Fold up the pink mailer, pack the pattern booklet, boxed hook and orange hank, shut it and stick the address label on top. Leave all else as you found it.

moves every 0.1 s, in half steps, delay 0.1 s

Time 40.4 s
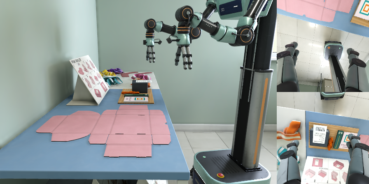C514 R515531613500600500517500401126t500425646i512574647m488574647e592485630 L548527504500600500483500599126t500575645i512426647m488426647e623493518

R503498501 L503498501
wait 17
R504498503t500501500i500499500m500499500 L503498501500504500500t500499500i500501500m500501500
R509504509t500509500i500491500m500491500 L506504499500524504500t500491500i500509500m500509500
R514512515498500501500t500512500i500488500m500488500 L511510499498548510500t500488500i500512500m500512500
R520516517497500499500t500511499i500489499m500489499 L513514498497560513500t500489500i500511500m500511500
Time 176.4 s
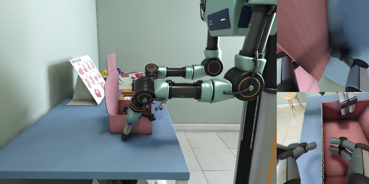C514 R510577476497564423400500504029t500476630i512523630m488522631e591532520 L482585444471581551477546414036t500527629i512474630m488474631e579532412

R503458510t500497500i500503500m500503500 L505470502503502496500
R502448521504498503500t500492502i500510503m500509503 L507462501504502496500
R500446536506496504500t500490508i500515512m500514512 L507458501504502494500t500502500i500499500m500498500
R497444557515492508500t500487511m500513511 L509452500505502491500
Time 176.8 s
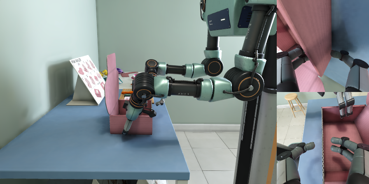C514 R510569479496565425400499504044t500469631i512530633m488530633e591532524 L483580444473580554477549416036t500527629i512473630m488474631e579532412

R495444576521486512500 L511446499505502491500t500504500i500496500m500496500
R494444588527484514500 L517442489502500490500t500508505i500490507m500490507
R492450591526484512500t500499501i500500501 L524442477496500488500t500510508i500491508
R488468593529490508500t500494503i500508504m500509504 L532442457490498489500t500507507i500493506m500493506
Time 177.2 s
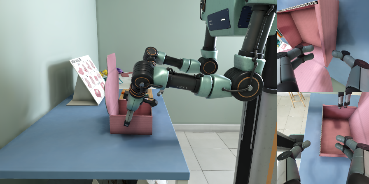C514 R509559493497575433400492495066t500458641i512541642m488541642e588532534 L485570443478580555480552417045t500532630i512469632m488469632e578532411

R484490593529496504500t500483504i500515504m500516504 L538446441486496489500t500502502i500497503m500497503
R477510594530502501500t500479503i500519503m500519503 L537450435488490488500t500508509i500494508m500495508
R475524595530506498500t500476502i500520502m500520502 L532454435492484484500t500509508m500495507
R472532596531508496500 L522460440501472479500t500508506i500492506m500492506
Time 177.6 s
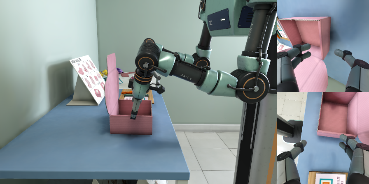C514 R505557513497586449401490490095t500443646i512555647m488556647e583528550 L492559433482586548487546412062t500540639i512460641m488460640e579532403

R474534596531510496500i500512499m500512499 L509466446508460476500
R473532594531510496500t500496499m500506499 L505468451511454472500i500497501
R474532596531508496500 L503468452513452471500t500501500
R474532596532508497500 L503468452514452473500
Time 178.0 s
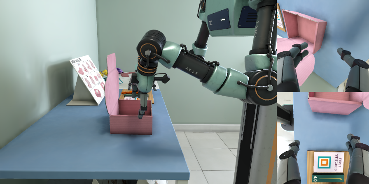C514 R498565535497596472400496495126t500426646i512573647m488573647e577524558 L495551420485587547522549416078t500548645i512452646m488452646e577528382

R474532596532508497500 L504468449514452473500
R474532596534508497500 L504468449514452473500
R476530588531508496500 L504470454514454475500
R486520554519506497500 L502482472510470484500
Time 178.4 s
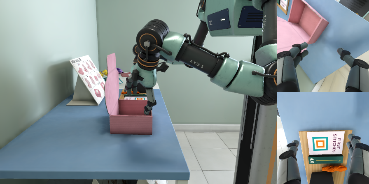C514 R493572556499600494400499500126t500425645i512574646m488574647e571523559 L495545410485586550557548434079t500548645i512452646m488452646e578520364

R495506521 L502492490
R501500502503500501500 L503498501
hold
hold
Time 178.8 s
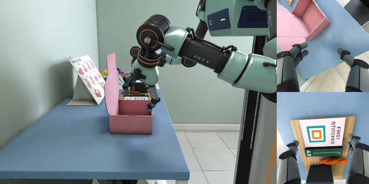C514 R491573561500600499400500502126t500425645i512574646m488574647e570522559 L495543408485585551566547441079t500548645i512452646m488452646e578518361

R502498499
hold
L502498499
L504498498
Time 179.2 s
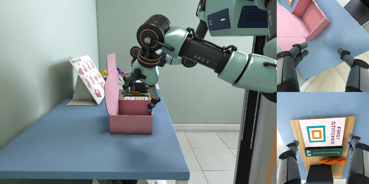C514 R491573561500600500400500502126t500425645i512574646m488574647e571523559 L495543408485585551565547441079t500548645i512452646m488452646e578518361

hold
hold
hold
L502498499
R502500499e500494496 L502490499e497494504
